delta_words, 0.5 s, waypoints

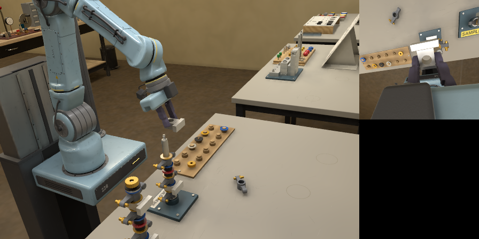R -54 392 838, 30 94 -17, -50 1 -87, 28. Base. Camera 666, -4 43 90, 100 9 0

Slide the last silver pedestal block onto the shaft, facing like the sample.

R left 22 down 3 near 24 tipaway 0 close 9
